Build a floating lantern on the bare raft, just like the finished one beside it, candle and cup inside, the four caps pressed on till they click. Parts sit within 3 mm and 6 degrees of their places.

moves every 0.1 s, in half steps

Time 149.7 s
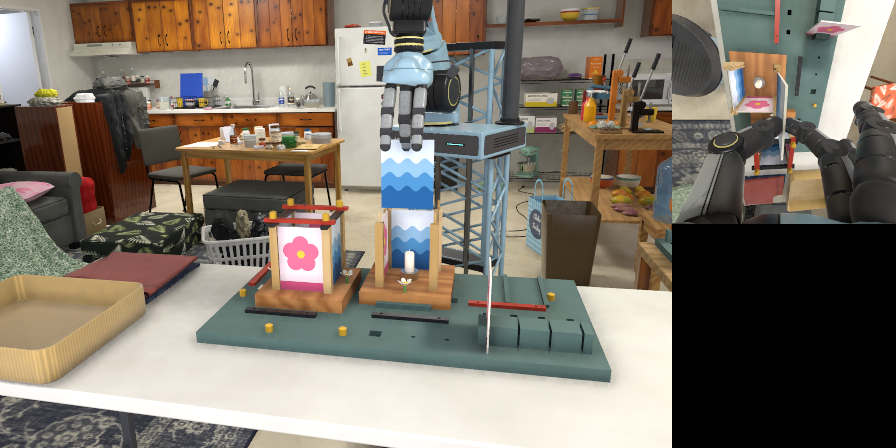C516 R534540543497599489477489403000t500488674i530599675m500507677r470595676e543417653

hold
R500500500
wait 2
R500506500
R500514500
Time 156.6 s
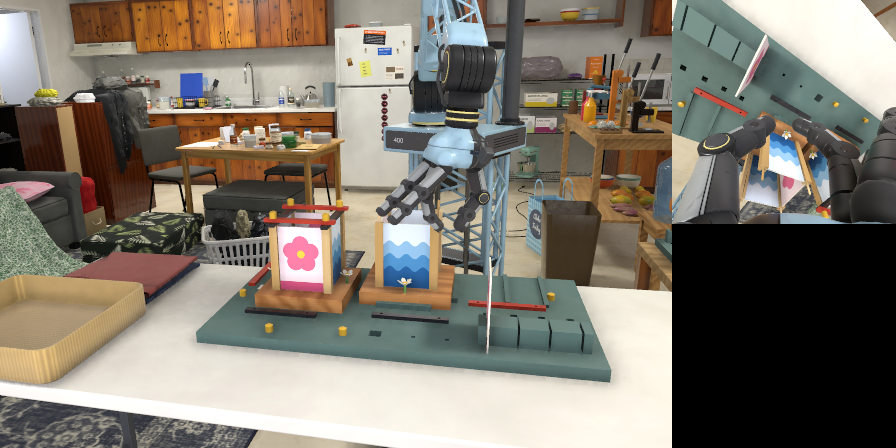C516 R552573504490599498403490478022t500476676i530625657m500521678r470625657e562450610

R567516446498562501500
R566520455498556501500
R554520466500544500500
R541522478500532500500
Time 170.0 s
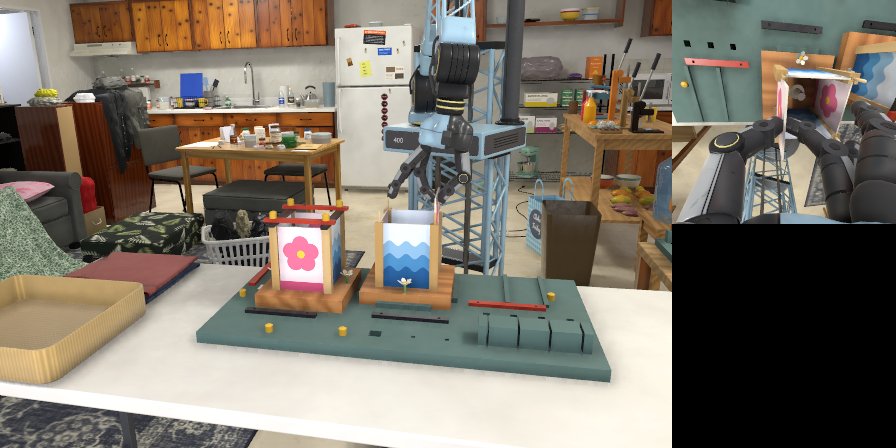C516 R553573554489599504403488523000t500489675i530595676m500508677r470603673e571424634

R500554500500500500500
R500544500
R500534500
R501526502
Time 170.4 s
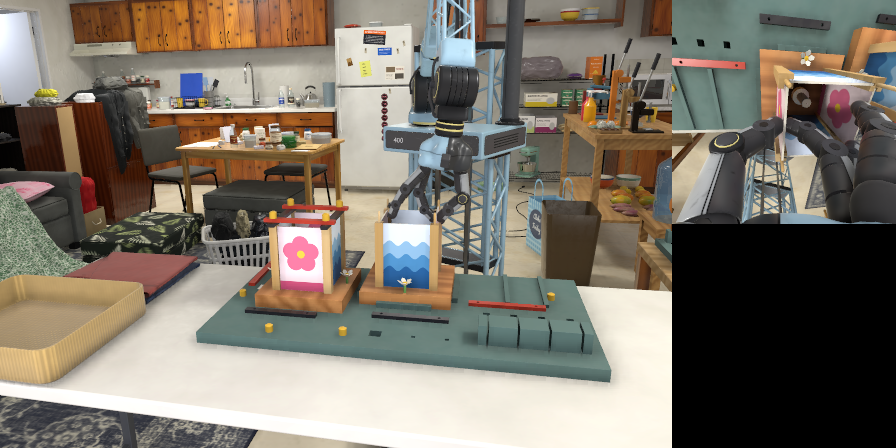C516 R553583554489599504403488523000t500489675i530595676m500508677r470603673e571429628

R501516502t500523488m500463476
R500508500t500517492m500471484r500504498
Rt500506498m500489496r500501499
Rt500499500m500500501r500499500
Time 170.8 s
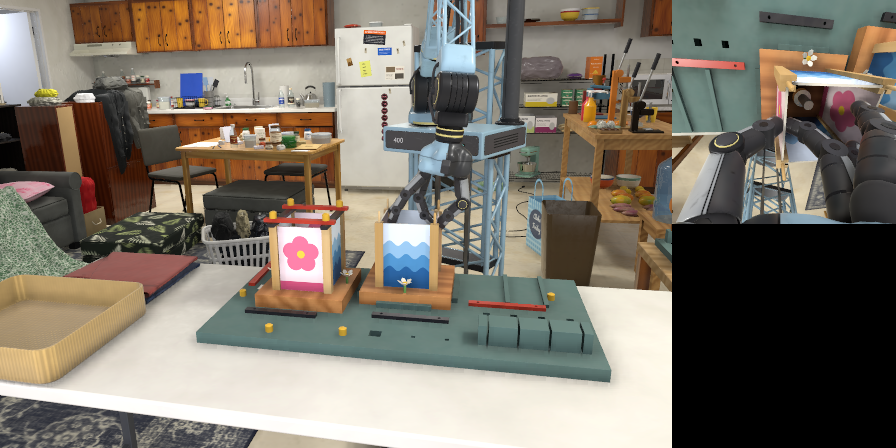C516 R553585554489599504403488523000t500488675i530595676m500508678r470604673e572430627

Rm500501500r500499501
Rt500500499r500496502
Rt500500499m500500499
Rt500497500i500504498m500503499r500501500
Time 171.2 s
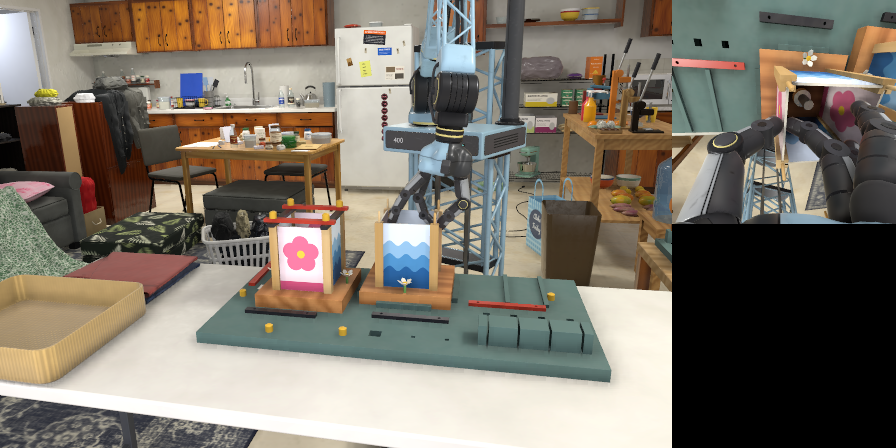C516 R553586554489599504403488523001t500487675i530595676m500511678r470600675e572430627

Rt500492500i500512494m500508499r500509495
Rt500489501i500520489m500510500r500516489
Rt500493501i500520488m500506501r500515489
Rt500498501i500516489r500509493
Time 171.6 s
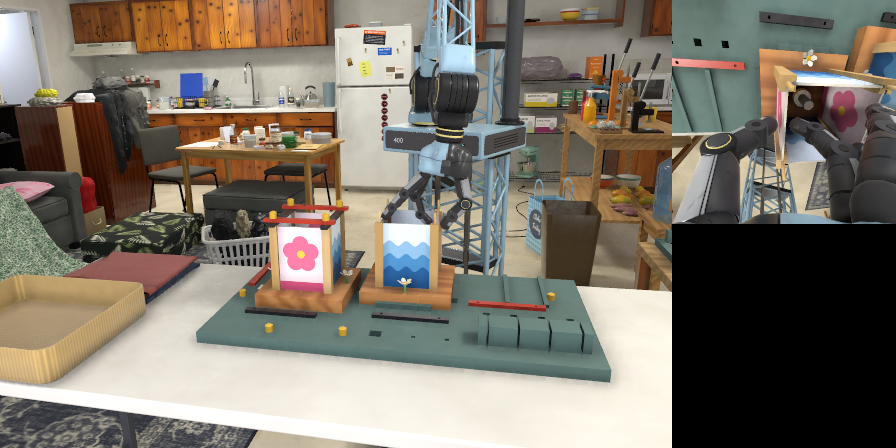C516 R553586554489599504403488523016t500479675i530610668m500518677r470610669e571430627

Ri500510492r500508494
Ri500506495
Rr500511491
Ri500502498r500508493
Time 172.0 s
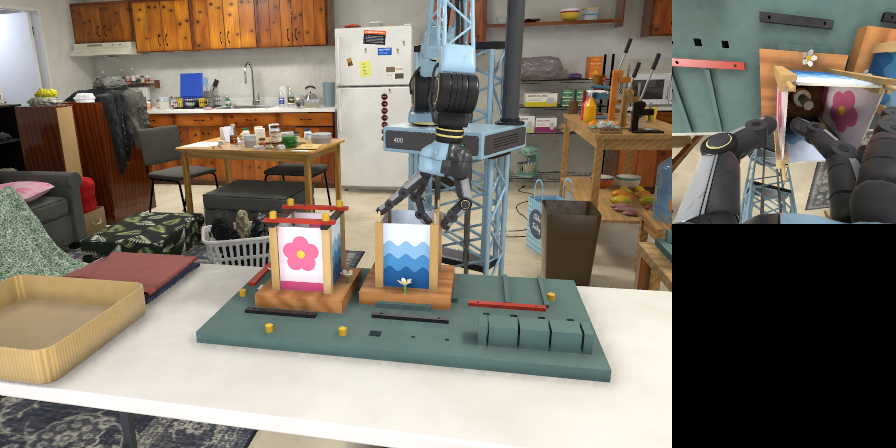C516 R553586554489599504403488523017t500479676i530623659m500519678r470619662e571430627

Rr500505496
R498494501i500502498r500503497
R498490501i500503497
R500490500
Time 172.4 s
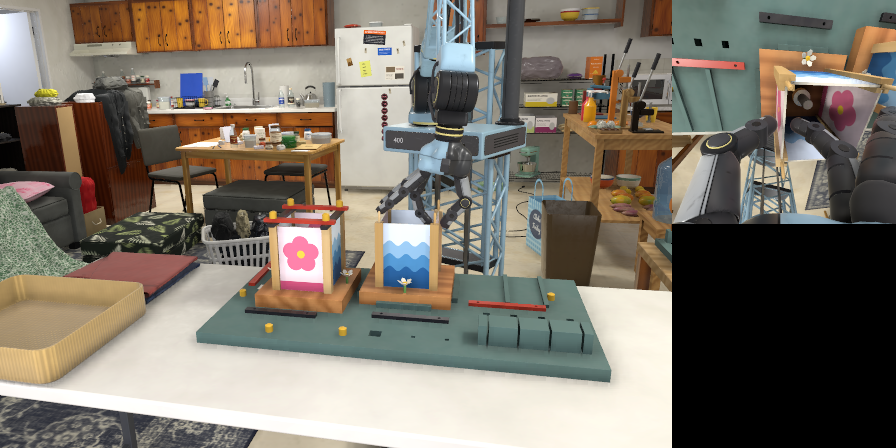C516 R553585554489599504403488523017t500479676i530622659m500519678r470624658e571429627

R500494500e492496503
R500496500
hold
hold
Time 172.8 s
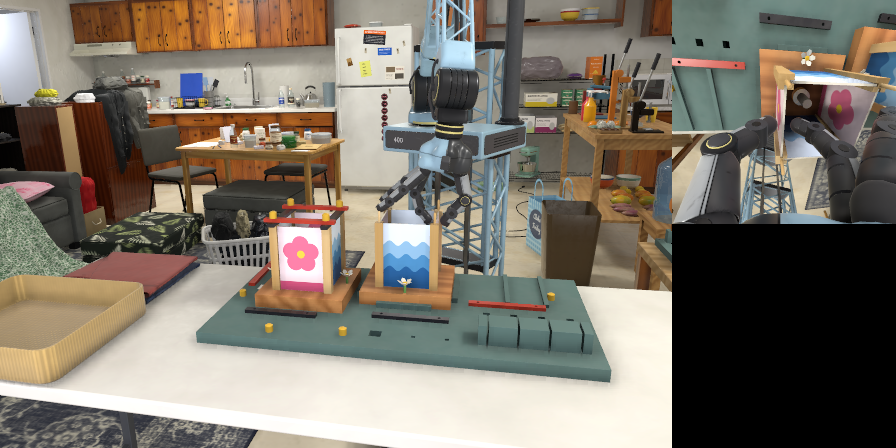C516 R553584554489599504403488522017t500479676i530622659m500519678r470625657e571429628

hold
Rt500497501m500503501
Rt500480506m500520505
Rt500459507m500545506
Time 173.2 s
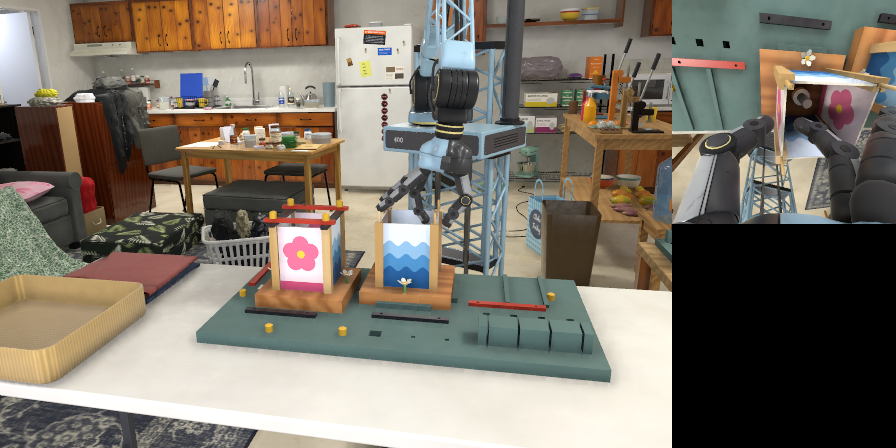C516 R553584554489599504403488523037t500470679i530622659m500530682r470625657e571429628

Rt500440501m500556501
Rt500448496m500552495
Rm500532493
Rt500481494
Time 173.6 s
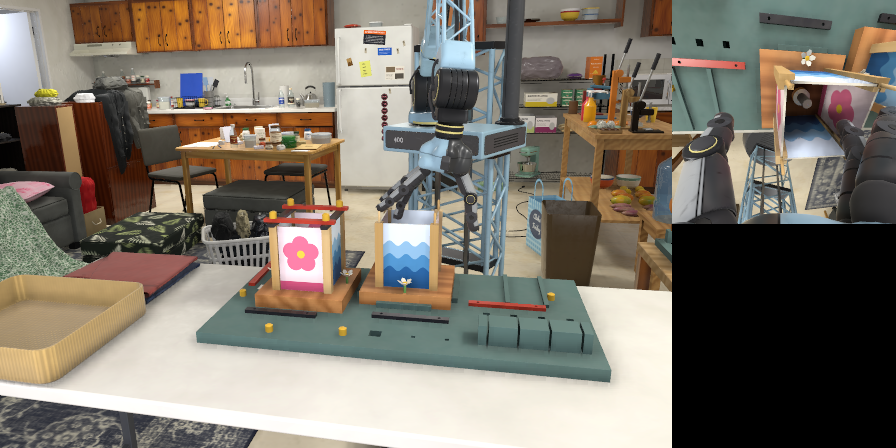C516 R553584554489599504403488523150t500415679i530622659m500588679r470625657e571429628

Rt500489496
hold
R500496500t500501499i500503498m500497500
R499490498t500506500m500493500
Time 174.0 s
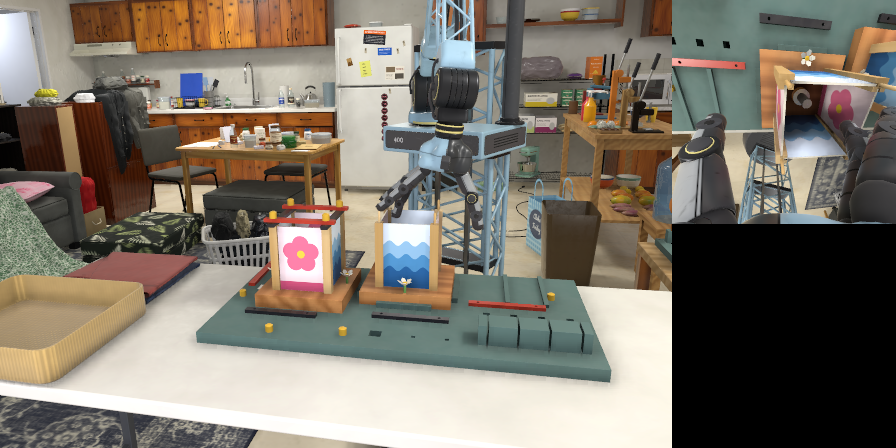C516 R553583554489599504403488523152t500409676i530623658m500588678r470625657e571429628

R495484494502500499500t500510500m500491500
R492480486505500496500t500510499m500490499
R488476479506502495500t500509499m500490499
R486472473506502495500t500508500m500490500
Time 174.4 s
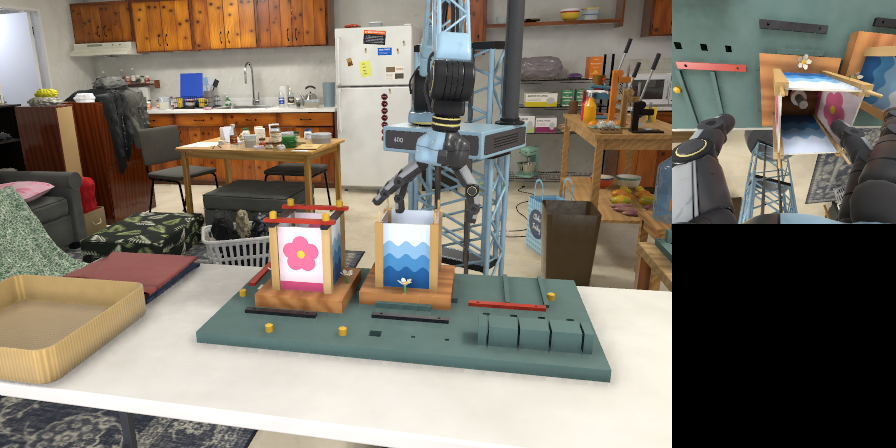C516 R551578550491599507403490523130t500421676i530624657m500575678r470625657e568429628

R483470470506500495500t500507500m500490500
R479472468508500494500t500507500m500489500
R481478467508500494500t500507499m500488500
R481482467508500494500t500507499m500488500
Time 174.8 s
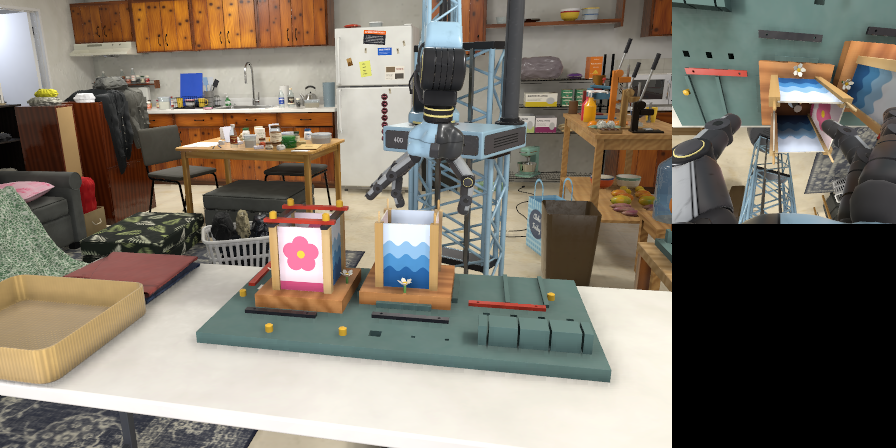C516 R547573543495599513403492522109t500429676i530625657m500562678r470625657e564432625

R482486468508500494500t500507499m500489500
R481494467508500494500t500508500m500489500
R481506467509500496500t500509500m500495500
R481516467508500497500t500509500m500495500
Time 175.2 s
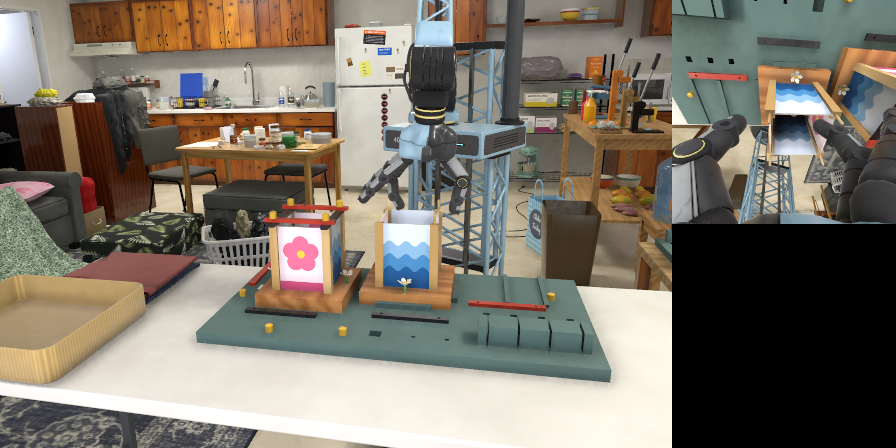C516 R543572536499598519403494522090t500438676i530625657m500551678r470625657e560439619

R482528468506500495500t500510500m500496500
R481538470508502494500t500510500
R479548468508502494500t500503500m500499500
R481554467506500495500t500504500i500498502m500488499r500498502
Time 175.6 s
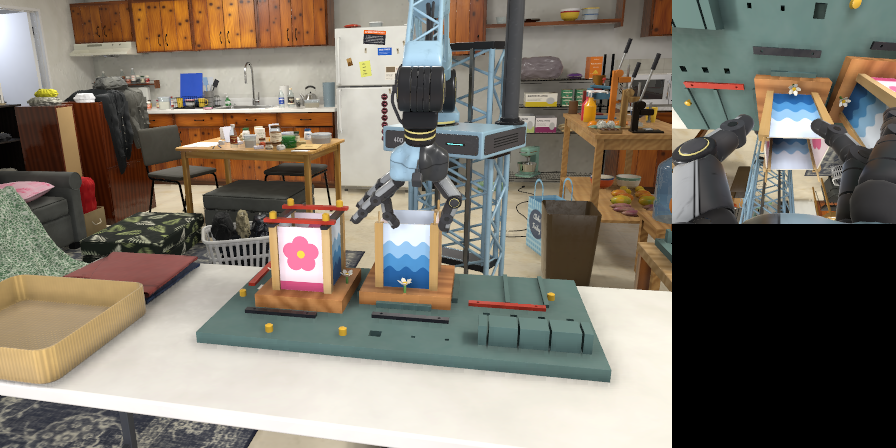C516 R539580530502597525403497523078t500446676i530625657m500548678r470625657e556451609

R483558470506500495500t500501500i500501500m500499500r500500501
R485562472506500495500t500504500
R485566476505500496500t500506500i500498502m500495500r500499501
R489566481503500498500t500501500i500499500m500503500r500500499
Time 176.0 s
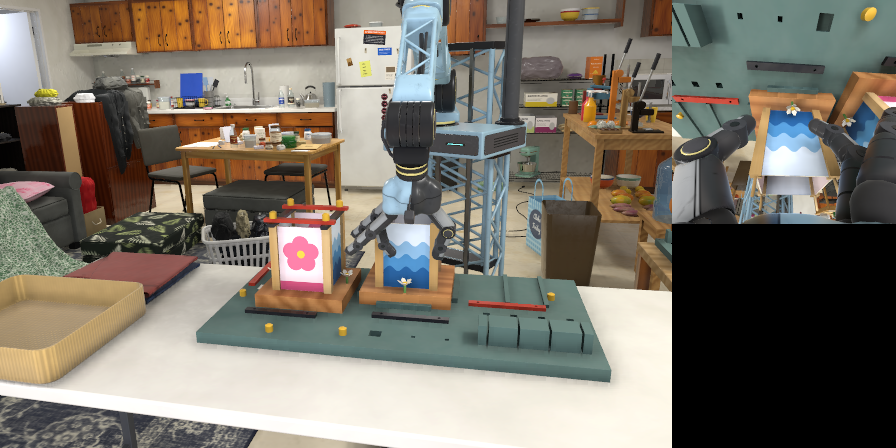C516 R535595524506595530403499522069t500450676i530623658m500542678r470623658e552467600

R492564489t500501500m500499500r500501499
R496562495499500498500i500502498m500505500r500502498
R499558498t500501500i500503497r500504496
R500552500i500503497
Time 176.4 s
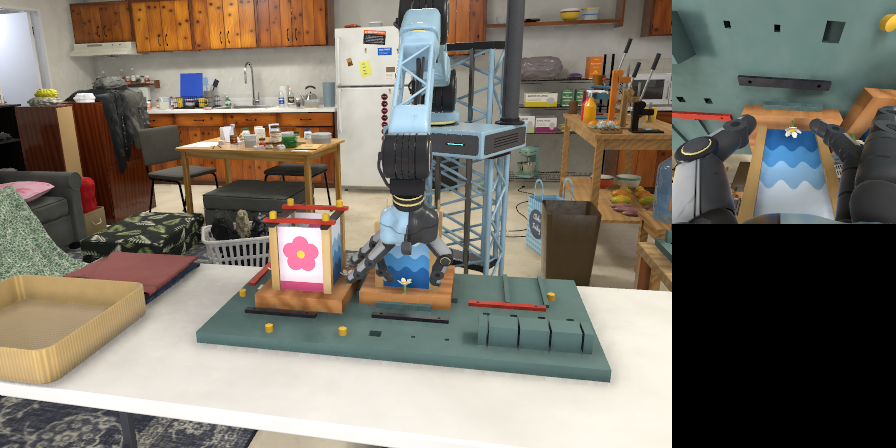C516 R534608522507595531403500522073t500450676i530620661m500546678r470622659e550478596

R500544500i500505496
R501538502r500504496
R500526500i500505496
R500514500i500504496
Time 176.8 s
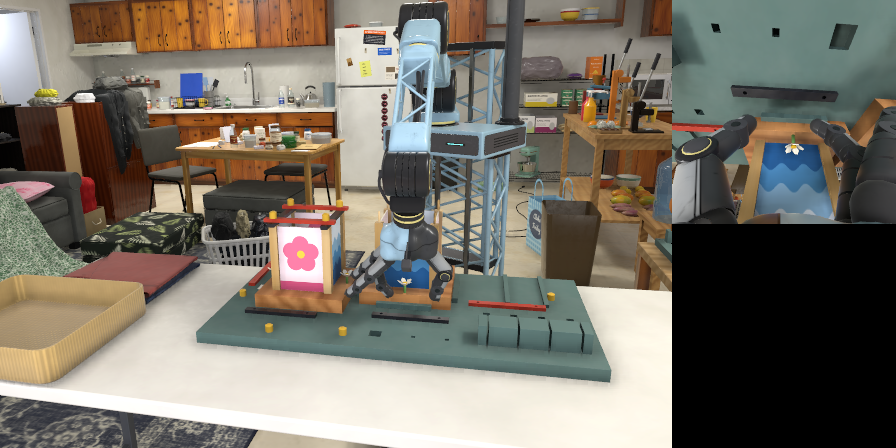C516 R534615522507595530403500522073t500451676i530623659m500547678r470622660e550483594

R500506500i500502498
hold
hold
hold
R498510501
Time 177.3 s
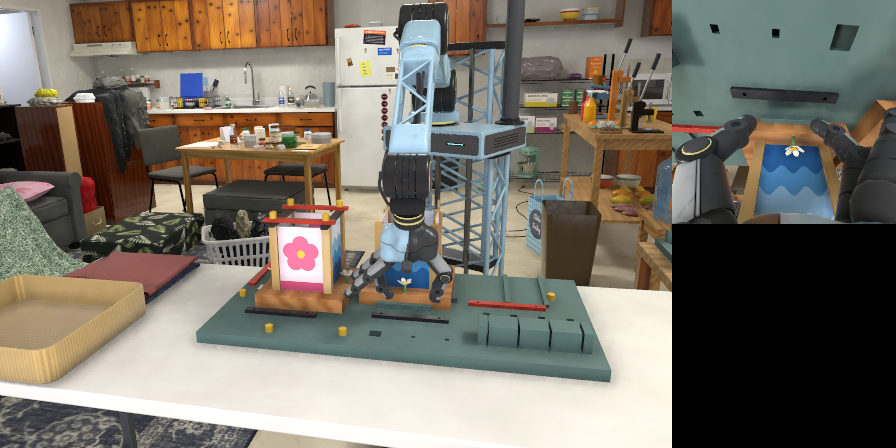C516 R535616522507595530403500522073t500451676i530625657m500547678r470622660e550483594

R498522501
R498530501501502502500e494522495
R500530500
R500524500
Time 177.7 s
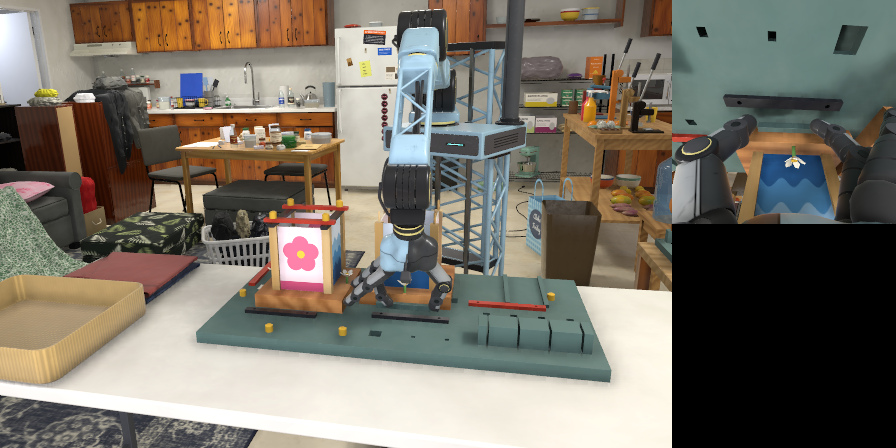C516 R534622522506595531403499523073t500451676i530625657m500547678r470622660e549488592

R500514500
R499504496
R497500490
R494502482
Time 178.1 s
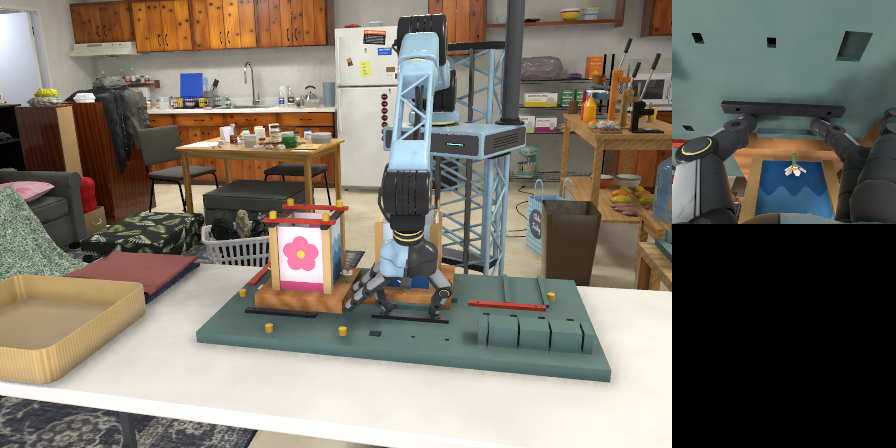C516 R534623521506595531403499523073t500451676i530625657m500547678r470622660e549490592

R495502476
R495500476
R495500479
R497502485
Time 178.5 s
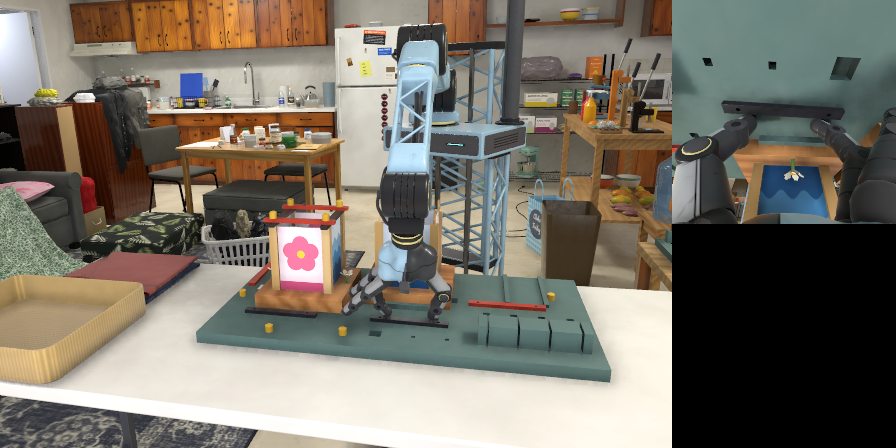C516 R533623516507595531403499523073t500451676i530625657m500547678r470622660e548496590

R497500490
R499496496
R500490503
R501482504
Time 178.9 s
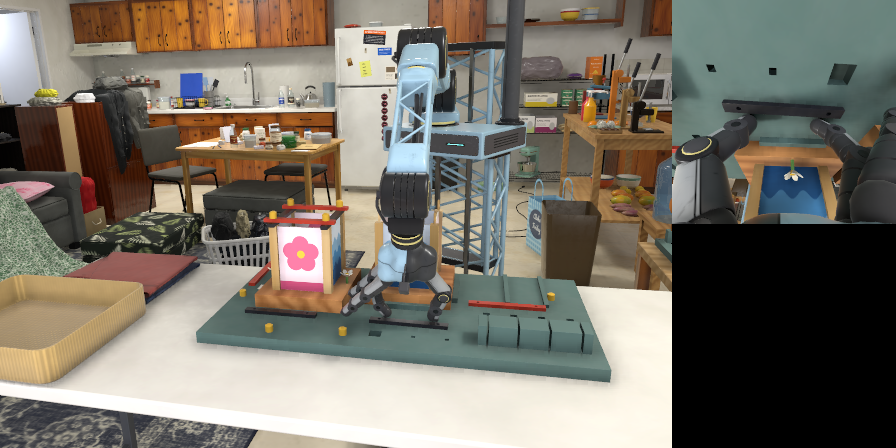C516 R533623515506595531403499523073t500451676i530625657m500547678r470622660e548496590

R501480502
R500488500
hold
hold
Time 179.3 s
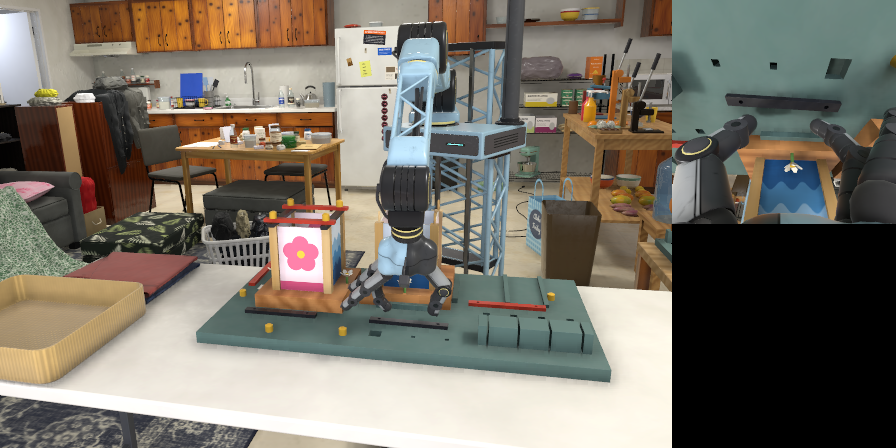C516 R533620515506595530403499523073t500451676i530625657m500547678r470622660e549494591

hold
R500498500499496498500
R500496500497490500500
R502494499496478501500
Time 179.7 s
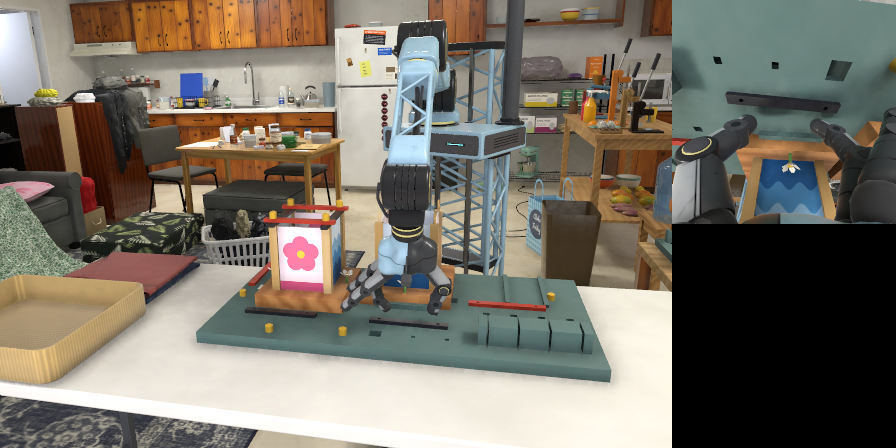C516 R533620515505595530402499518073t500451676i530625657m500547678r470622660e549493591

R505494496492464503500t500502498m500498497r500503497
R504494495490450503500t500505493m500494492
R504494495487440502500t500508488m500491488
R504496495486436501500t500510484m500491485
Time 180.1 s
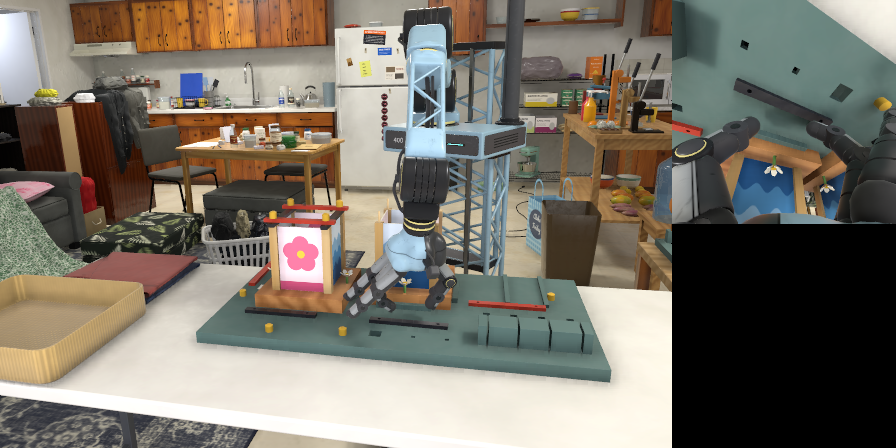C516 R533619514493598521403498478057t500458668i530625657m500538668r470621660e552486592

R504496495484434499500t500511488m500491490
R504498495486434498500m500491495
R502500496486434495500t500505497m500491499
R503500493487434492500t500503499m500494499e461470521
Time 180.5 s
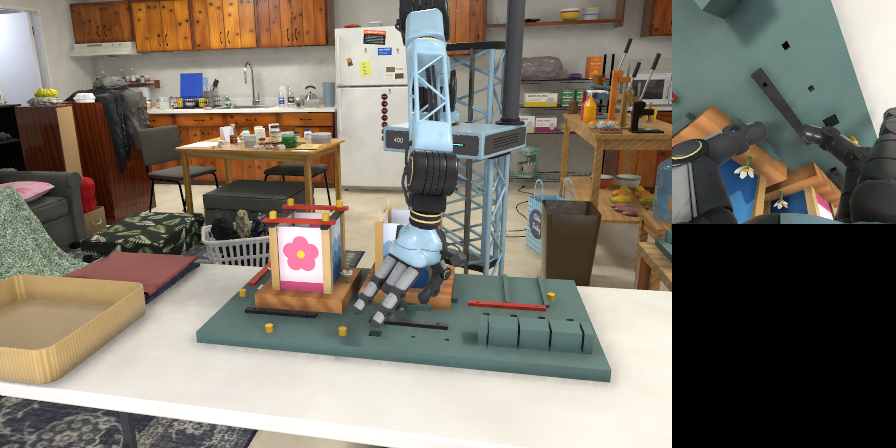C516 R534619512489599506426496433036t500468656i530625657m500527660r470621660e550477596

R501500494489434491500t500503501m500496500
R499500496490438493500t500505502m500498500
R501502494491446491500t500501500i500498502m500493498r500503498
R501502494494458492500t500501500i500499500m500499500r500504496
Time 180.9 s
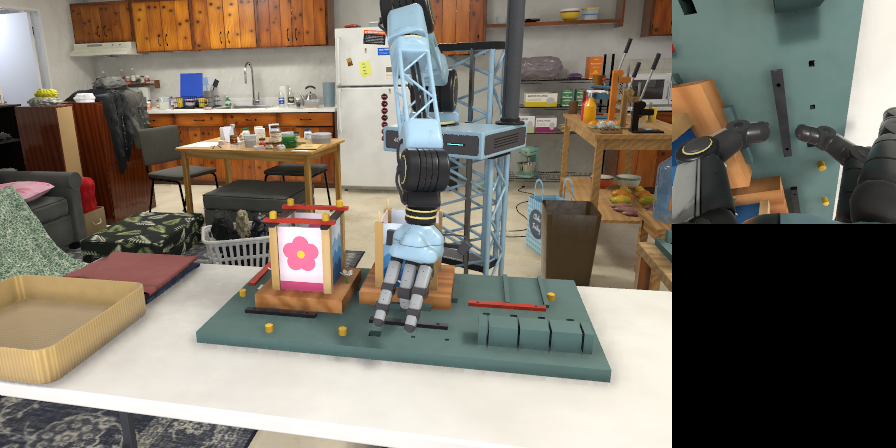C516 R535619511493600496459493409030t500471658i530625657m500524660r470621660e540474600

R499502498497470492500m500499500
R500502500498482494500t500502501i500501499m500503501
R500500500498492497500t500502500r500501499
R500500500t500502500
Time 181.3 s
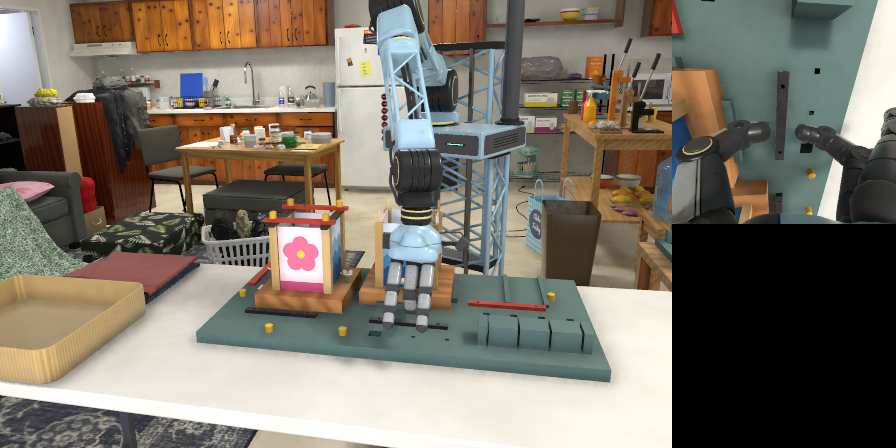C516 R535619510498600493474493404029t500472658i530625656m500524660r470625657e535474602

R500500500500500500500
hold
hold
R498506501
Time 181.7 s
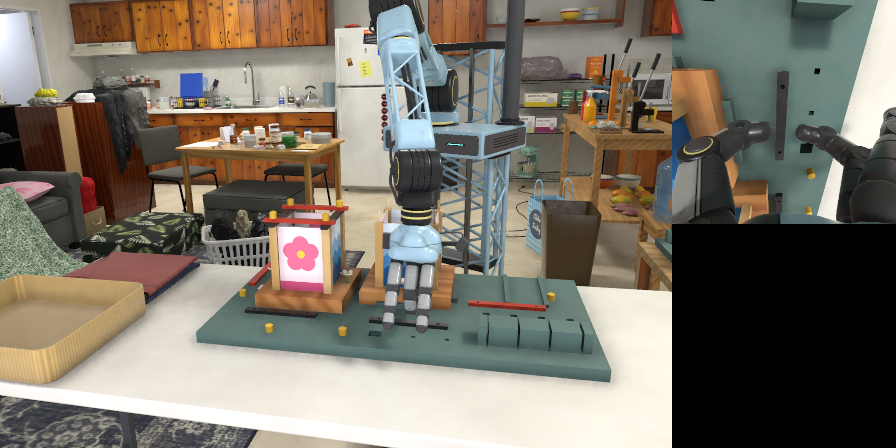C516 R535619510498600493474493404029t500473658i530625657m500525660r470625657e535474602

R498516501
R500528500
R500534500
R500530500
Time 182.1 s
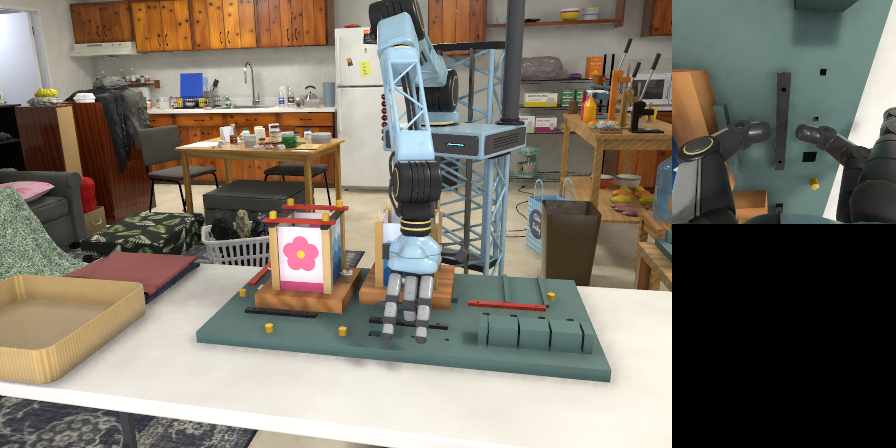C516 R534625510498600493474493404029t500473658i530625657m500525660r470625657e535478600

R500522500
R500514500
R500506500
R500502500
Rt500503500m500496500
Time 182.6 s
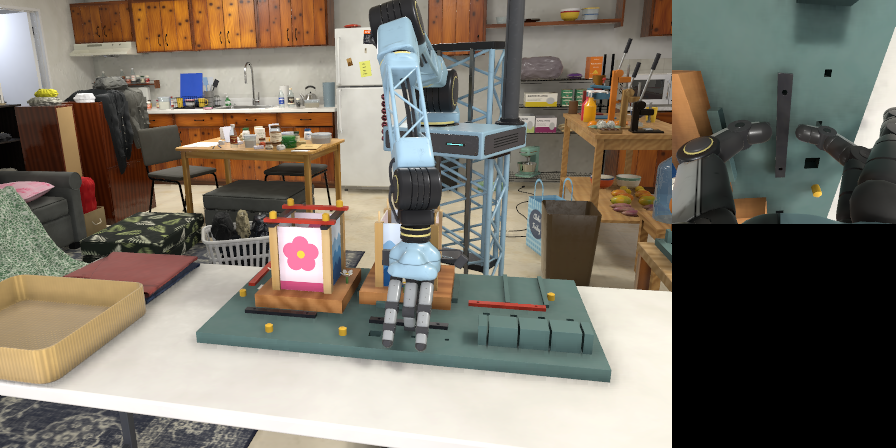C516 R534628510498600493474493404028t500473658i530625657m500525660r470625657e535480599

Rt500505500m500495500
Rm500495500
Rm500495500
Rt500503501m500495500
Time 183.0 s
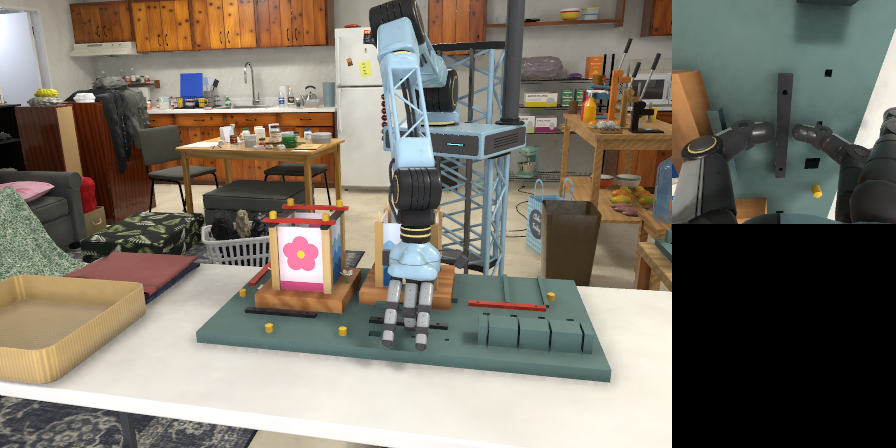C516 R534628510498600493474493404019t500477657i530625657m500519660r470625657e535480599

Rm500495500
Rt500503500m500495500
Rt500504500m500495500
Rt500504500m500499500
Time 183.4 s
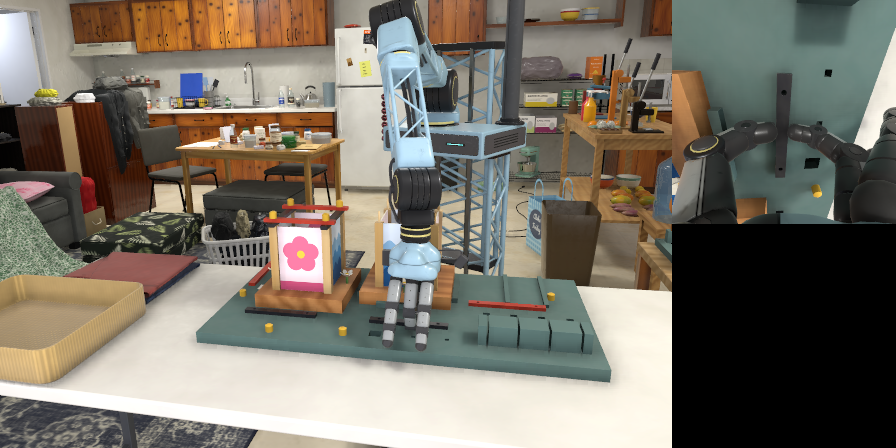C516 R534628510498600493474493404011t500480658i530625657m500514661r470625657e535480599

Rt500501499i500499501m500497498r500499501
Rt500501499i500494505m500495497r500495504
Ri500493506r500494505
R500498500t500503499i500492506m500494498r500493506
R500492500i500492506r500494505
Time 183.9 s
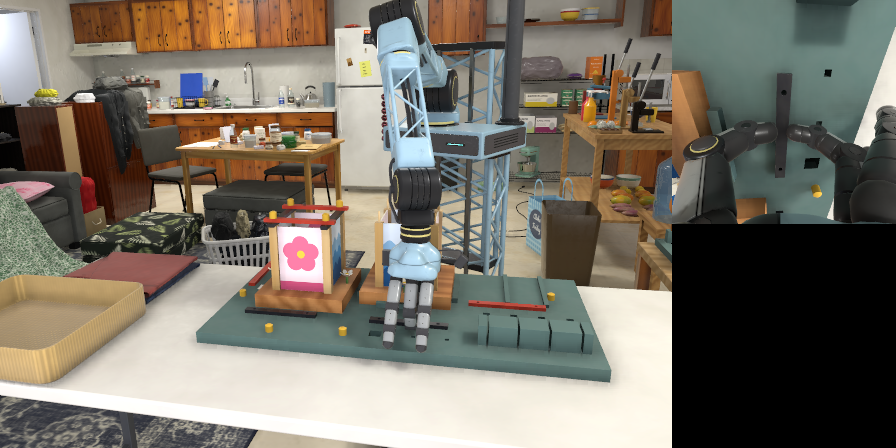C516 R534628510498600493474493404010t500480658i530618662m500513660r470619661e535480599

R500482500i500493505r500494505
R500472500m500495498r500494504
R500472500t500504498i500496503m500494497r500494504
R500480500502500499500t500505498i500495503m500493497r500494504e490492507
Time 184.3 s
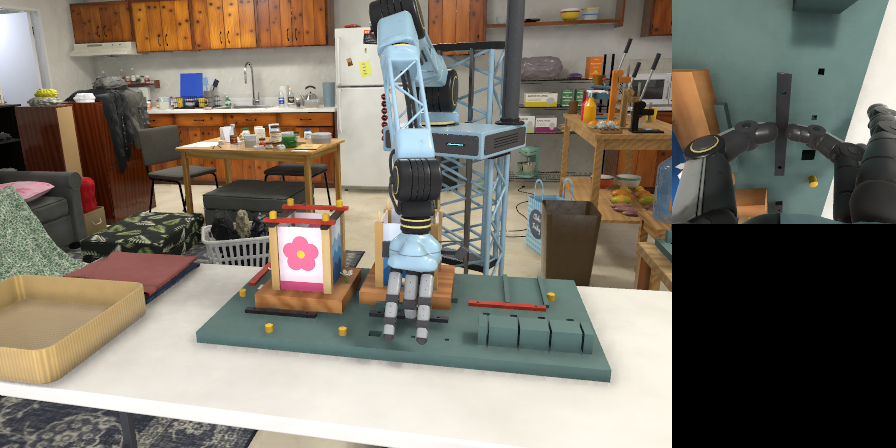C516 R534624510498600493474492404009t500480658i530612667m500512660r470613666e535477601

R500490500i500493504m500492496r500493504
Rt500506498i500493504r500493504
Rt500507497i500493504m500490495r500493504
Ri500493504r500493504
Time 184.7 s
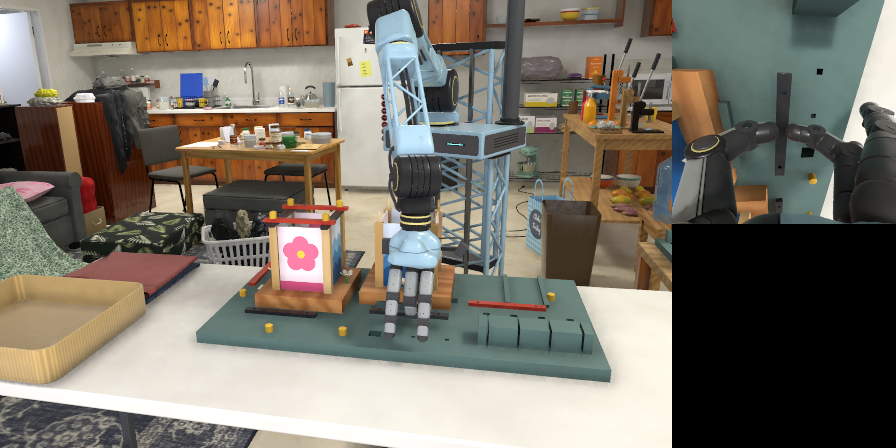C516 R535622510498600494474493404008t500481658i530604672m500512660r470604672e534477601

Ri500493504m500489494r500493504
R498488501
R500472500i500496502r500496502
R500450500
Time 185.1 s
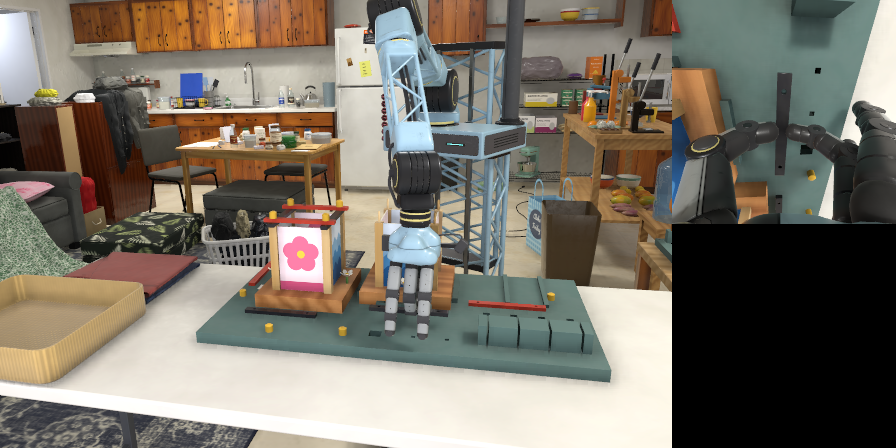C516 R534620510498600494474493404008t500481658i530597675m500512661r470598675e534475602

R501434502
R501420504
R500412507
R502406520i500498500r500498500
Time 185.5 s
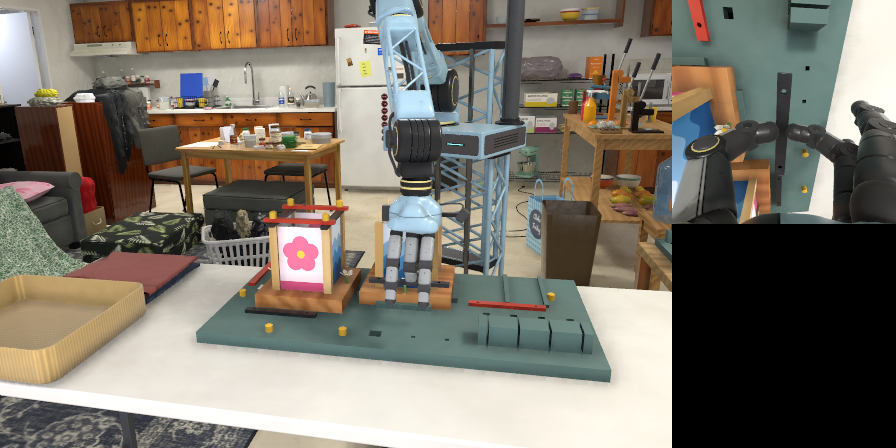C516 R535605510498600493474493404008t500481658i530596676m500512661r470596676e535464607

R506404540
R509404560500498500500
R511410576e503410572
R512420588e505414575
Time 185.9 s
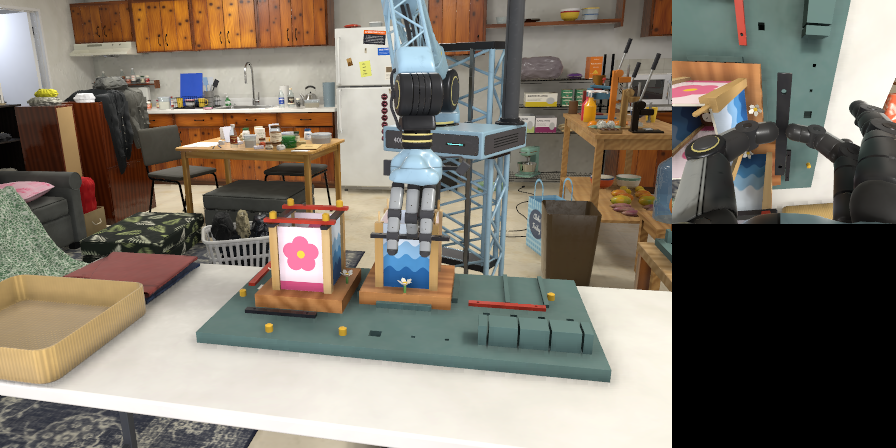C516 R537582523498600492475492404008t500481658i530594676m500512661r470594676e536444621

R512434592503500500500e511420576
R515452593e513432572
R513468594503498500500e512442565
R511484593e513450559
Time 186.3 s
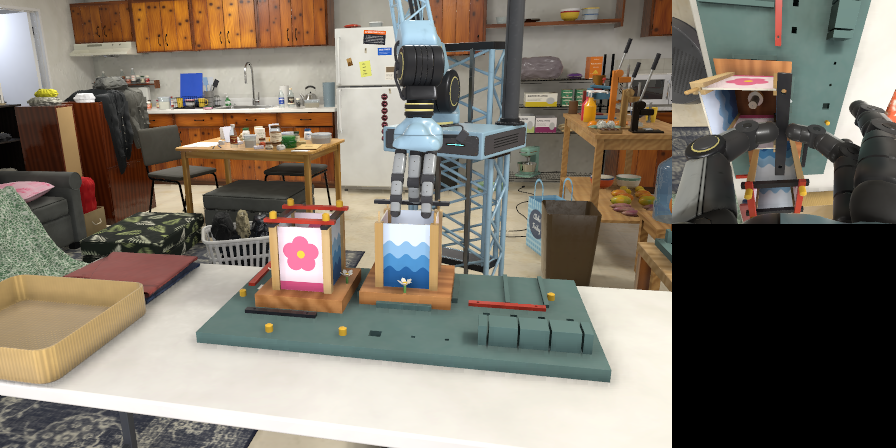C516 R539572540497600492475491403008t500481658i530594676m500512661r470594676e539428637

R513496594503500500500e514458554
R513508589
R512512582
R510516569500498500500
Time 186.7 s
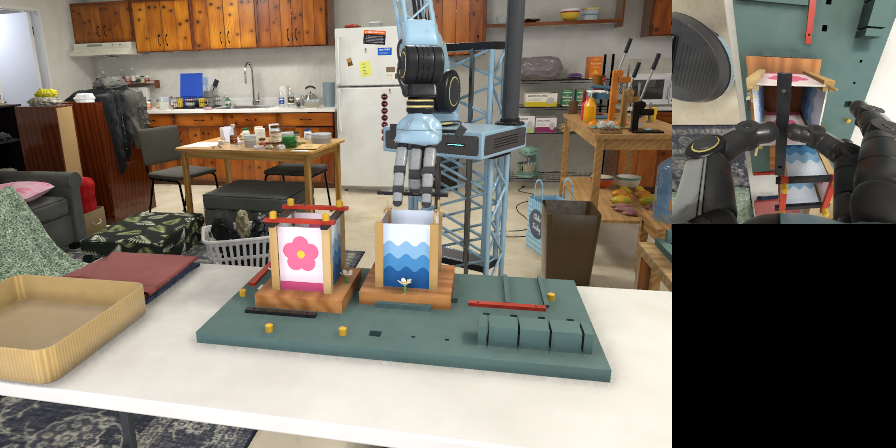C516 R543572562497600492476492403008t500481658i530594676m500512661r470594676e543420648

R509516553
R504512536503500500500
R501508519
R499504506
